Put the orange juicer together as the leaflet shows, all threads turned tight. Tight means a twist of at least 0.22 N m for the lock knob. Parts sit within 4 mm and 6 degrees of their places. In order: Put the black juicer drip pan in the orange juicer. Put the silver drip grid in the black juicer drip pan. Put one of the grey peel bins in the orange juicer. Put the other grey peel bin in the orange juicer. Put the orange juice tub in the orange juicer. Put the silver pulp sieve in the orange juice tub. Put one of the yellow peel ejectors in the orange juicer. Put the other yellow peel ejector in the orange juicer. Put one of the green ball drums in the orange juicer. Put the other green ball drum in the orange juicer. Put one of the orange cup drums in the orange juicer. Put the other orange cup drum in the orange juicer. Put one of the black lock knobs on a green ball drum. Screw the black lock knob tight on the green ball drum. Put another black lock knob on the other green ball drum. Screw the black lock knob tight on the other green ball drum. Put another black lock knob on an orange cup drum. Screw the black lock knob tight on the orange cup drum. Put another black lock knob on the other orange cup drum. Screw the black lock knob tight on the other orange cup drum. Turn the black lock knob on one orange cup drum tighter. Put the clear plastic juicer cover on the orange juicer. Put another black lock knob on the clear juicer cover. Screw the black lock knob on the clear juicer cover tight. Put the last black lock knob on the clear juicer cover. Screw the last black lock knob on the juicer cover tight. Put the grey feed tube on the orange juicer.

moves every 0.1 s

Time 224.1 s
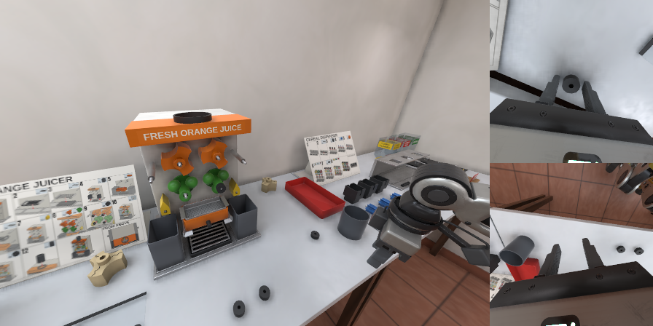C524 R577588314498599515429509430042e626553255 L335632291500600500566500425044e374551235

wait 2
L500500501
hold
L501500501
hold
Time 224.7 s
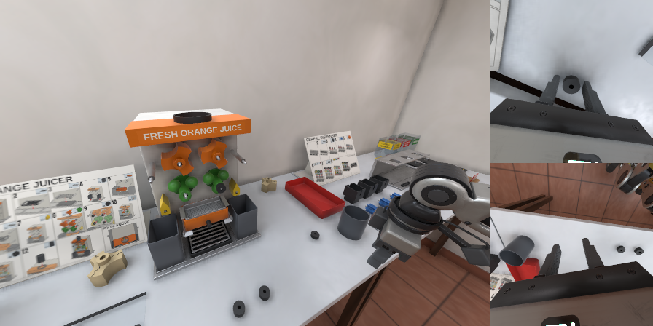C524 R577588314498599515429509430042e626553255 L335632291500600500566500425044e374551235

hold
hold
L500500500500500500460
L500500500500500500460
L500500500500500500468
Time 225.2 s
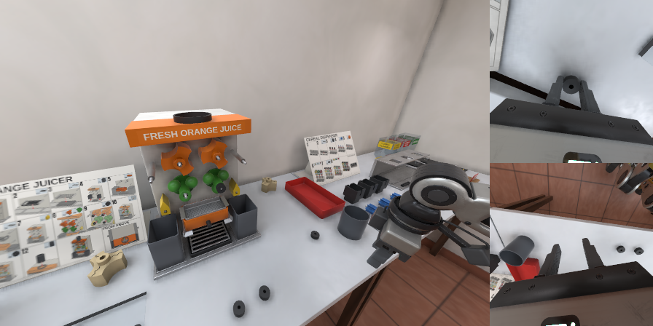C524 R577588314498599515429509430042e626553255 L335632291500600500566500425031e374551235

hold
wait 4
L501484500
L504468500
L514462500501500500500
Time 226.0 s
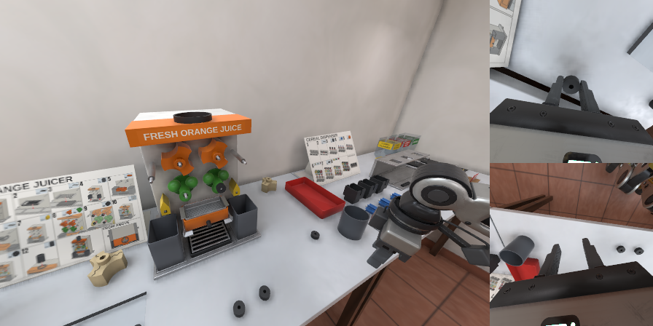C524 R577588314498599515429509430042e626553255 L336623291500600501566501425031e373548233

L527466501501500500500
L538472502502500500500
L545476503503500500500
L548479502503500500500
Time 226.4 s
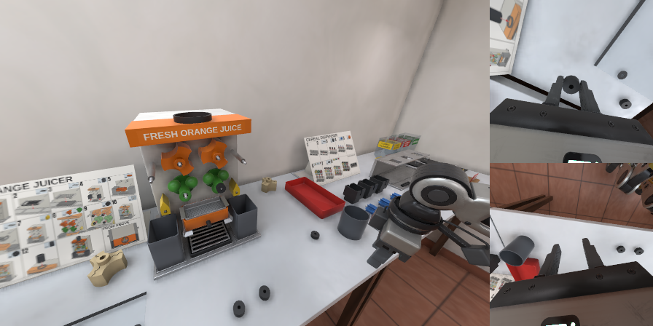C524 R577588314498599515429509430042e626553255 L353611292499600504566504425031e371539223

L549480502503500499500
L549480502503500499500
L548479503503500500500
L548479503503500500500
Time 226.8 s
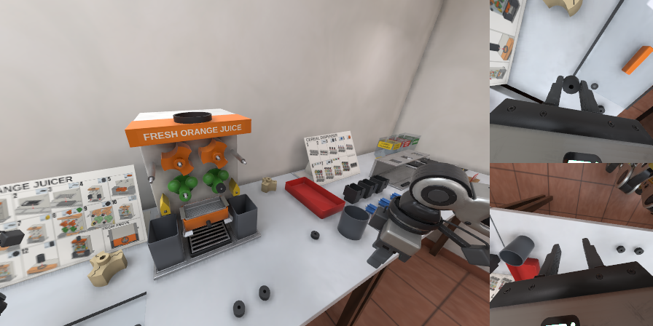C524 R577588314498599515429509430042e626553255 L374602293498600509566508425031e371534218

L549480503504500499500
L549480503504500500500
L548479502503500500500
L546480503503500500500
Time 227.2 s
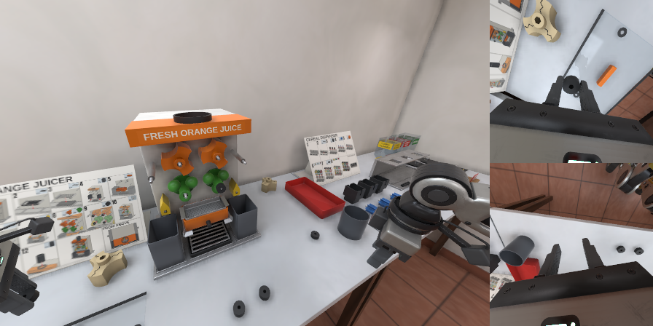C524 R577588314498599515429509430042e626553255 L393594294498599514566512426031e371534218

L543481503503500500500
L536485502
L526489501501500499500
L513494501
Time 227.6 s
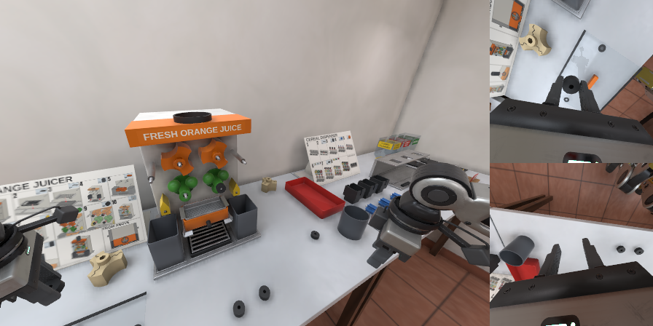C524 R577588314498599515429509430042e626553254 L409587295498599517566514426031e371538224

L504498500
hold
hold
B498500505
B491500519
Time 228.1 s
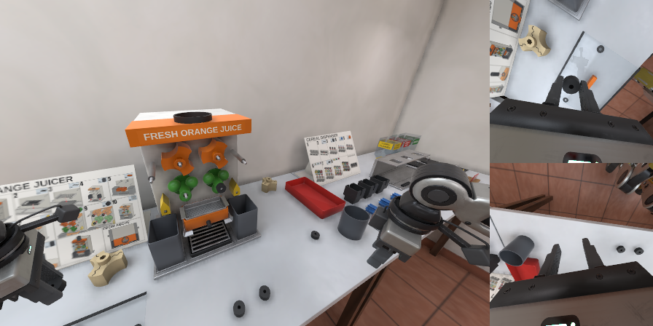C524 R577588314498599515429509430042e626553254 L409587295499599517566514426031e371538225

R499500500 B483499536
L499500498501500500500 B478499549
B477499551
B481500542
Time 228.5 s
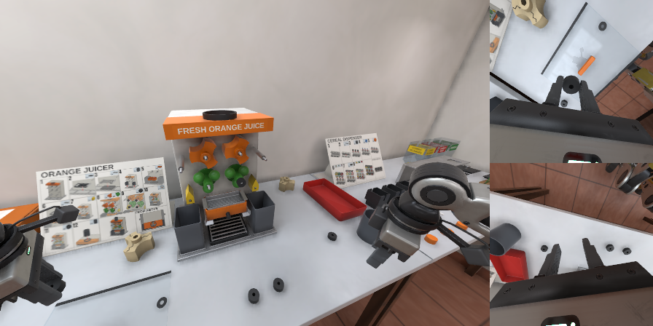C524 R577588314498599515429509430042e625554256 L409587295498598518566514427031e371538221

B489500525
L501500501
R501501501 L501500502
hold
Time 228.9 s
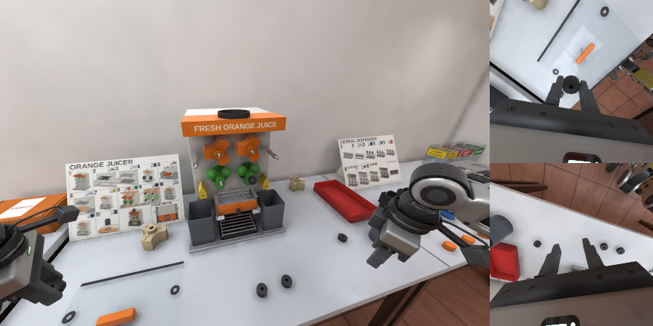C524 R577588314498599515429509430042e626554255 L409587295498598517566514426031e371538224

hold
hold
hold
L515499517509506504500
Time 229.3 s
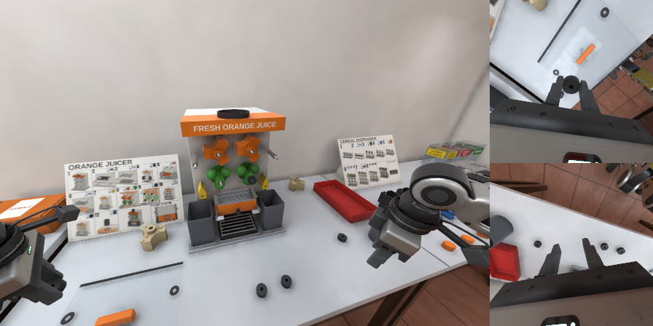C524 R577588314498599515429509430042e626553255 L409587296498598519566516426031e371538225

L530497534517513509500
L537496540520516512500
L537495539520515513500
L537494538520514513500
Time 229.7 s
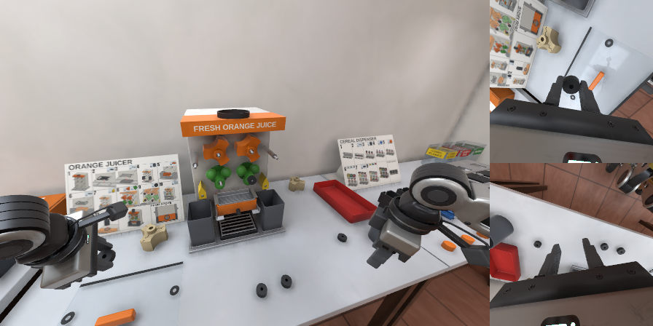C524 R577588314498599515429509430042e626553255 L425585313489587548543548423031e374549240

L538494537519513514500
L539493535519512515500e525523544
L540492534519512516500e530519543
L541491532519511517500e534523539
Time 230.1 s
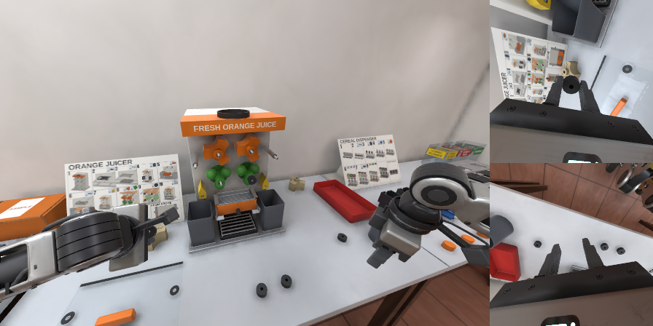C524 R577588314498599515429509430042e626554255 L442582328482567572515574435031e385560260

L542491531519510518500e540530534
L542491530518508519500e545534528
L542490529518507520500e547533522
L542490527518506520500e543523519
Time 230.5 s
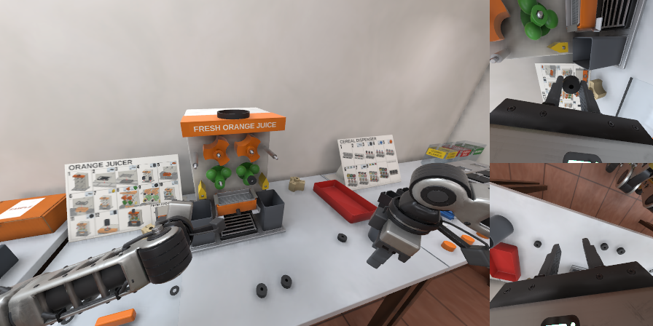C524 R577588314498599515429509430042e626553255 L460579340476540589484589456031e404573272

L540491526517505520500
L538491526516504520500
L536491524515503519500
L530492524513502516500e528494517
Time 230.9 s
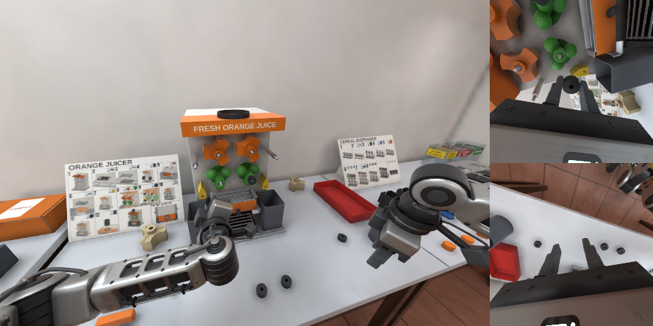C524 R577588314498599515429509430042e626553254 L475575350473514595460588476031e420575281

L523493526510502513500e523491515
L514495526506501507500e516492511
L507498522503500503500
L503500513
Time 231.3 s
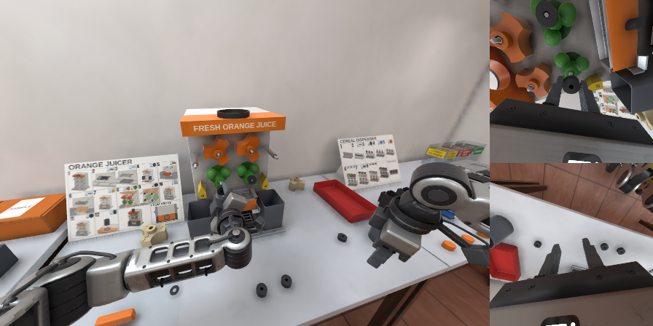C524 R577588314498599515429509430042e626553255 L482573361473500596448584486031e428572286

L501500505
hold
hold
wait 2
L498500506
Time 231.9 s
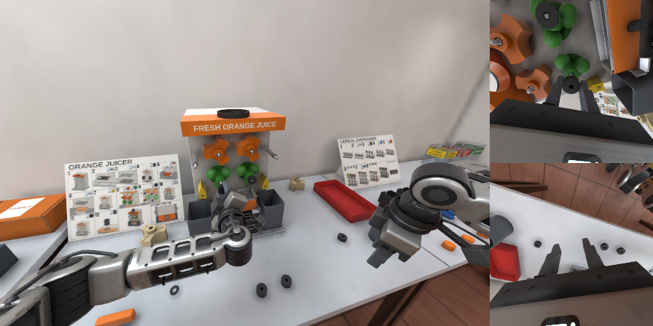C524 R577588314498599515429509430042e626553255 L482573362473500596448584486031e428572286

L496500511500501500500
L496500512
L497500509
L498500508
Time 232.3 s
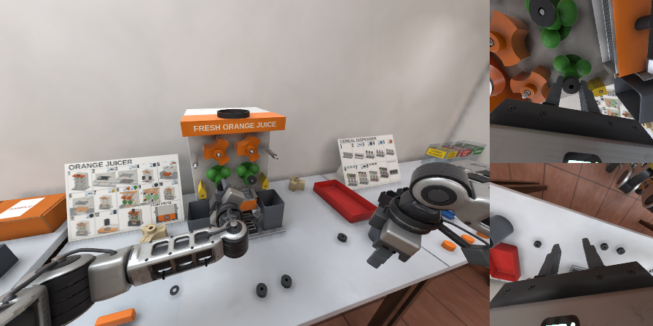C524 R577588314498599515429509430042e626553255 L481573367474500597448584486031e428571287

L498500508
L499500506
L499500503499500504500
L499500502494500522500e498487506
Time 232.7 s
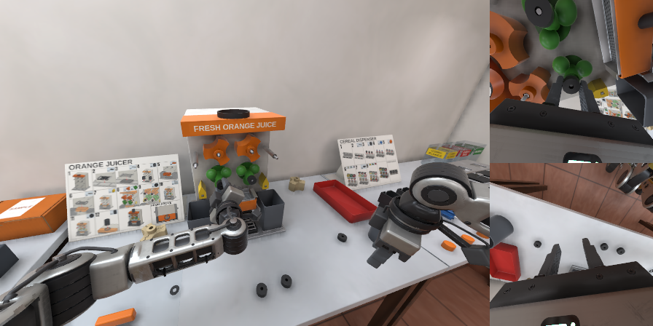C524 R577588314498599515429509430042e626553255 L480573368474500597443581485031e428571287

L499500502489500541500
L499500502487500550500e498475511
L499500502486500552500
L498500502486500553500e501473510
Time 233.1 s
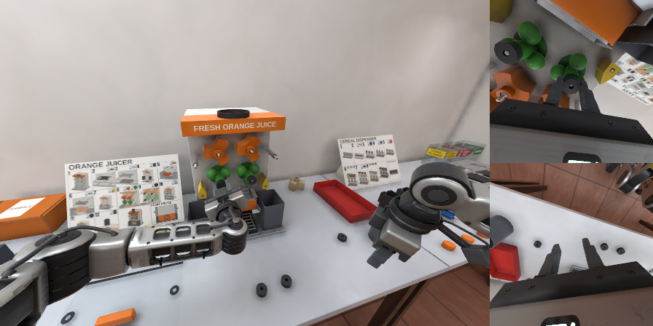C524 R577588314498599515429509430042e626553255 L480573368474500597405519474031e427561291

L498500502486500553500
L498500502486500553500e505472509
L498500502486500553500
L498499502486500554500e507471507
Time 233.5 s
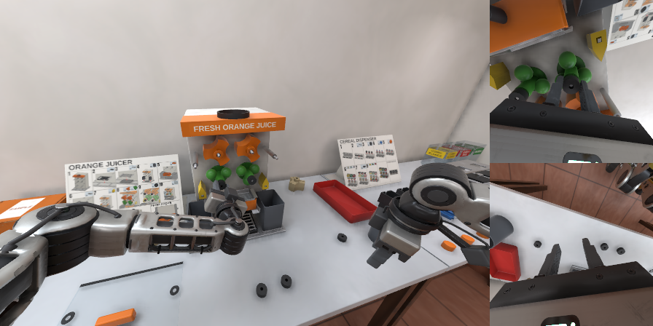C524 R577588314498599515429509430042e626553255 L480573368474500597421443479031e429550295

L498499502486500553500
L499499502486500553500e510472505
L499499502486500553500
Re500500500 L499499502486501553500e514471503
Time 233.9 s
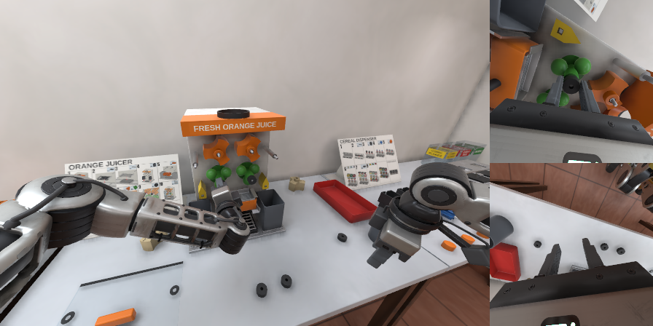C524 R577588314498599515429509430042e626553255 L480573368474500596485401496031e433539297

L499499502486501553500
L499499502486500553500
L499499502486500553500e509486500
L499499502486500553500e504495500
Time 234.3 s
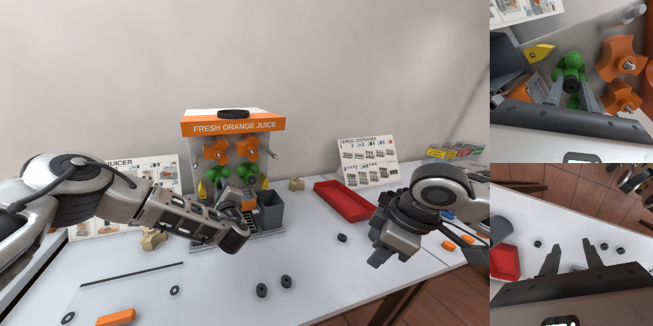C524 R577588314498599515429509430042e626553255 L480573368474500597558420516031e439530297

L499499502486500553500e501498500
L499499502486500553500e500499500
L499499502486500553500e499501500
L499499502486500553500e499501500
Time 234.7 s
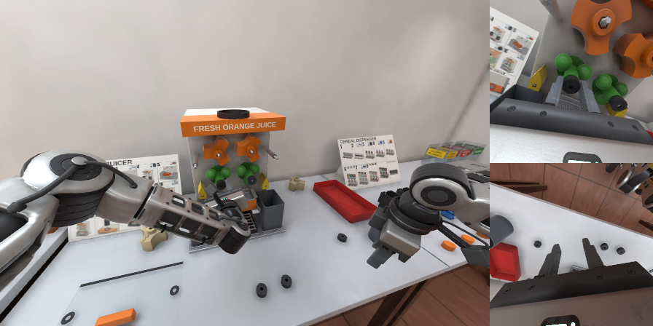C524 R577588314498599515429509430042e626553255 L480573368474500596596487526031e439529297

L500499502486500553500e500500500
L500499502486500553500e500500500
L500499502486500553500e500500500
L499500502486500553500e502498500
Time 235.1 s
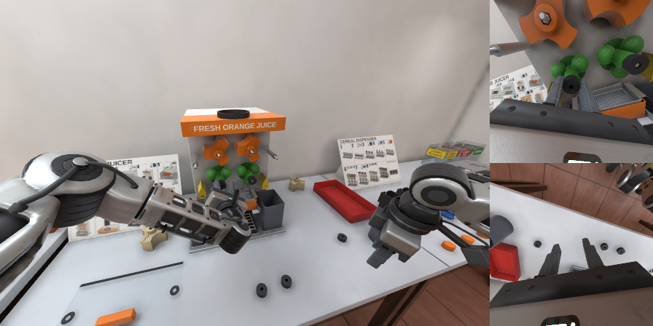C524 R577588314498599515429509430042e626553255 L480573368474500596581554522031e440530297

L499500502486501553500e502497500
L499500502486500553500e501499500
L499500502486500553500e500500500
L499500502486500553500
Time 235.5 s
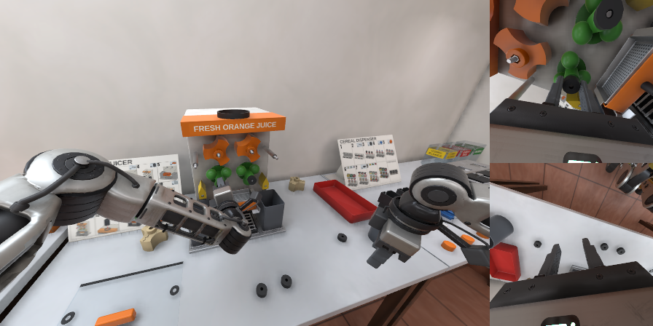C524 R577588314498599515429509430042e626553255 L480573368474500596509600503031e440529297

L499500502486500554500
L499500502486500554500
L499500502487500549500
L499500502491500531500
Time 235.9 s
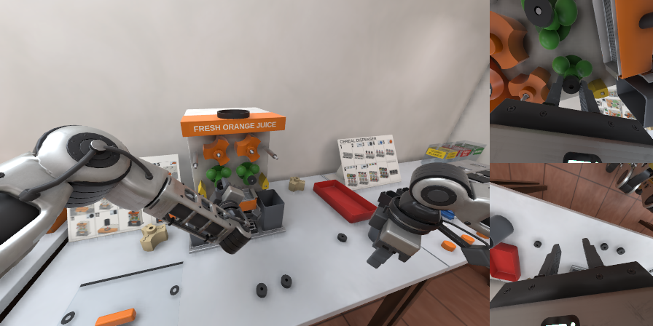C524 R577588314498599515429509430042e626553255 L480573368474500596442580484031e448521296

L499500502497500512500
hold
hold
L499500502500500501511
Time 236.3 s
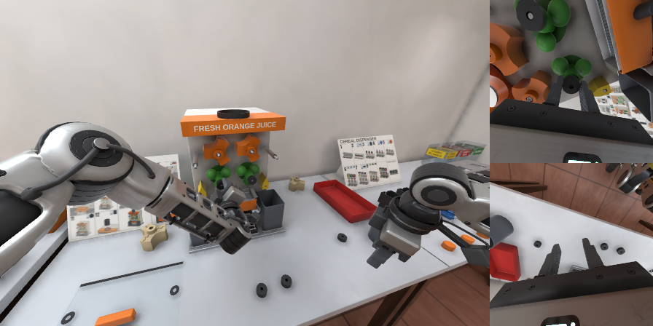C524 R577588314498599515429509430042e626553255 L480573368474500596438577483032e450520296

hold
hold
L500500500
L500500500503500488500
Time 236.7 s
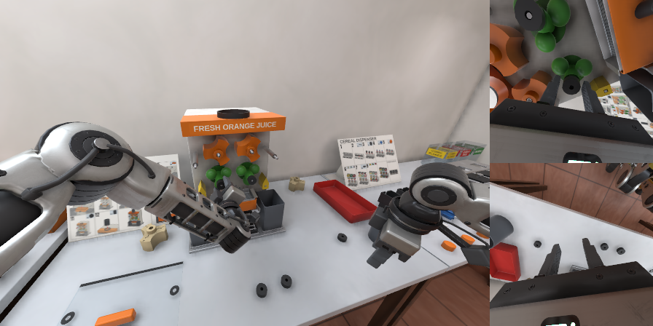C524 R577588314498599515429509430042e626553255 L480573369474500597439578484042e450520296

L500500500508500467500
L500500500512500452500
L500499500514500447500
L500499500515500447500
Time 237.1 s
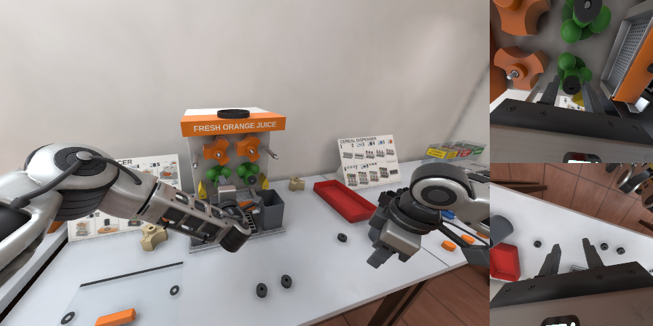C524 R577588314498599515429509430042e626553255 L480573369474501596504600500042e442527297

L500499500515500447500
L499499500515500447500
L499500500515500447500
L500500500514500447500
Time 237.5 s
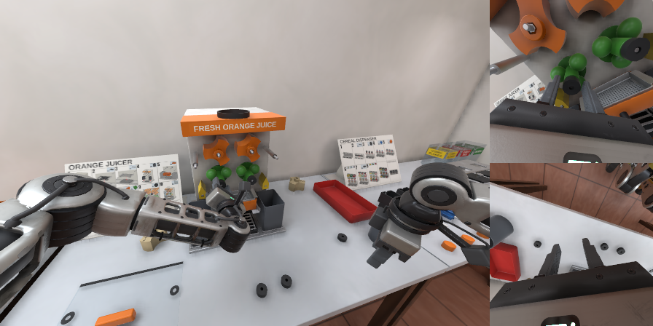C524 R577588314498599515429509430042e626553255 L480573369474500596573565520042e434538297

L500500500514500447500
L500500500515500447500
L499500500515500447500
L499500500515500447500e492524493
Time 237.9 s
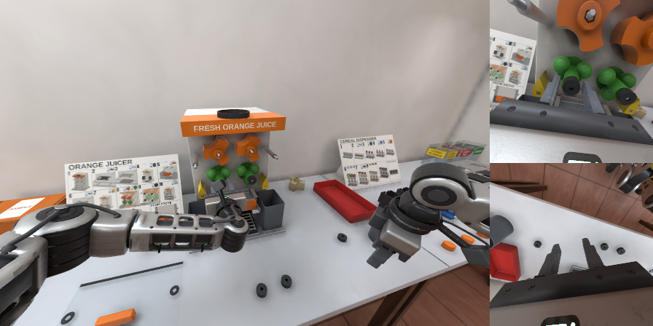C524 R577588314498599515429509430042e626553255 L480572369474500596596488526042e429551294

L500500499515500447500
L500500499514500447500
L499501500514501447500
L499501500515500447500e499524490
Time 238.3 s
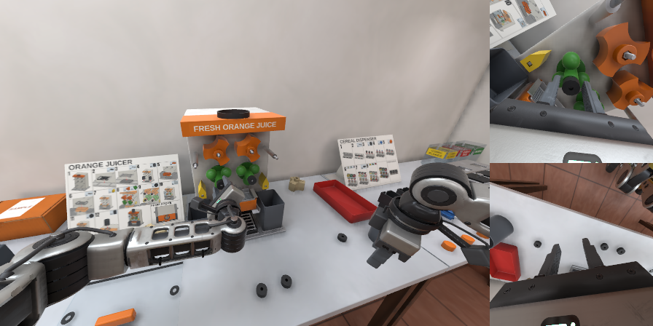C524 R577588314498599515429509430042e626553255 L479573369474500597557419516042e427562291

L500501500515500447500
L501500500515500447500
L500501500514500447500
L500501500514500447500e505522489
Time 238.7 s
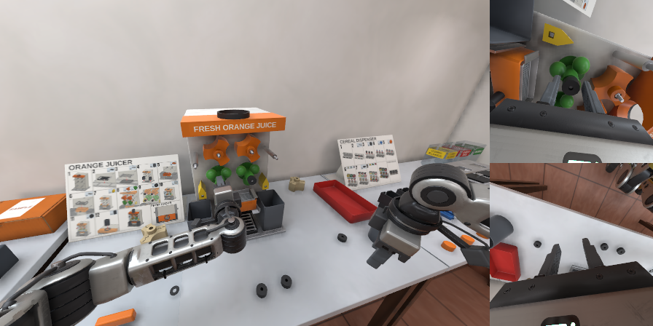C524 R577588314498599515429509430042e626553254 L479573369474500596482402495042e428573286

L501500499514500447500
L501500500515500446500
L501501500515500446500e509519487
L501501500514500447500
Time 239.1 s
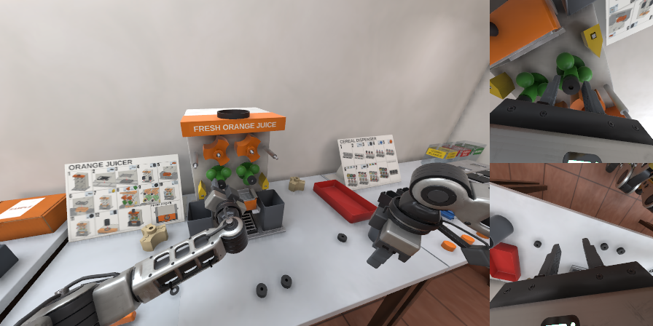C524 R577588314498599515429509430042e626554255 L480573369474500596418447478042e432582280

L500500500514500447500
L501501500515500447500e511518487
L501500500515500447500
L501500500514500447500
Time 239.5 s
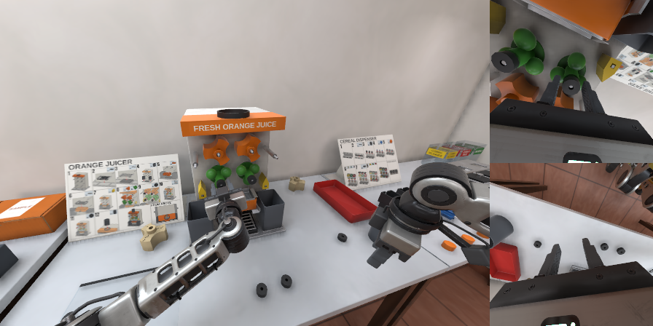C524 R577588314498599515429509430042e626553255 L480573369474500596407526475042e437589275

L501500500514500447500e515513486
L501499500515500447500
L500499500515500446500e515511487
L500500500514500446500
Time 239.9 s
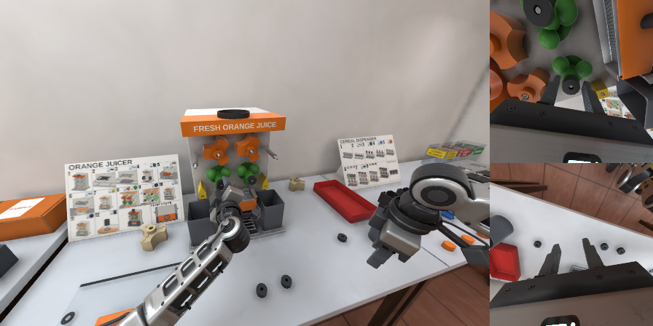C524 R577588314498599515429509430042e626553255 L480573369474500596447584485042e444595269

L500499500514500447500
L501500500511500459500e513506490
L500500499506500480500
L500500500
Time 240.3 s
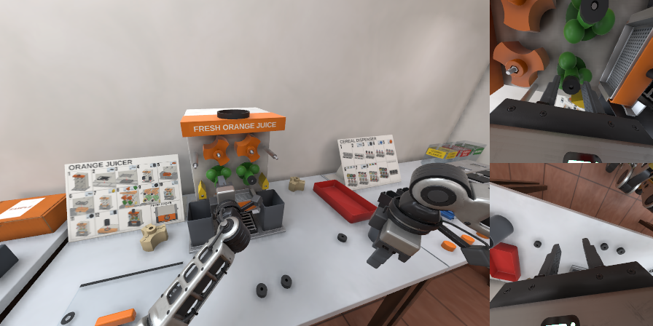C524 R577588314498599515429509430042e626553255 L480573369474500597501600500042e450598265

hold
hold
L500500500500500500460
L500500500500500500460
L500500500500500500460
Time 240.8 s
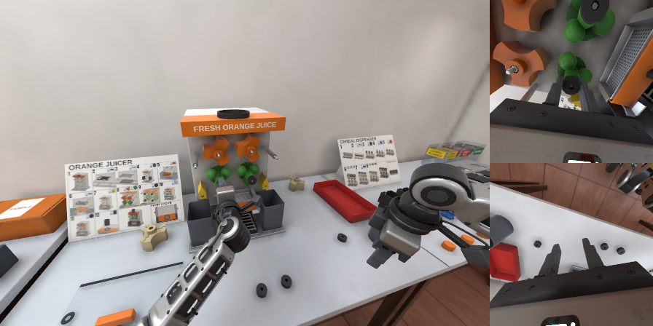C524 R577588314498599515429509430042e626553255 L480573369474500597502600500031e450598265

hold
L500500500497500512500
L500500500491500532500
L500500500487500547500e483492512
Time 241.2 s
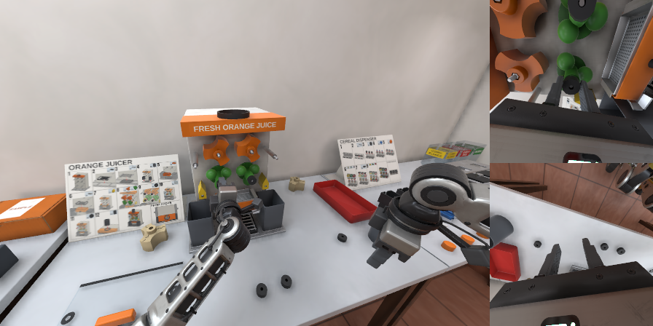C524 R577588314498599515429509430042e626553255 L480573369474500597480598494031e448597266

L500501500486500552500
L500501500486500552500
L500501500486500552500e482488514
L499500500486500552500
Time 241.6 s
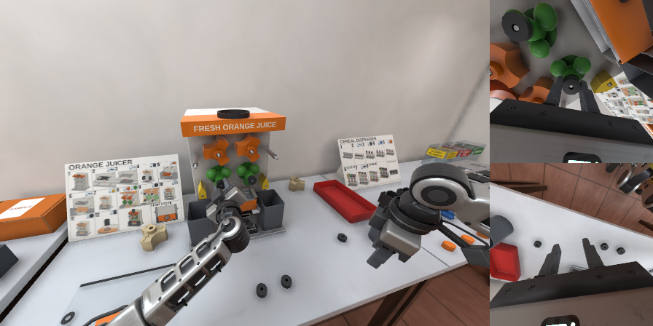C524 R577588314498599515429509430042e626554255 L480573369474500597424562479031e440592272

L499500500486500552500
L499500500486500552500e485484513
L499500500486500552500
L499500500486500552500
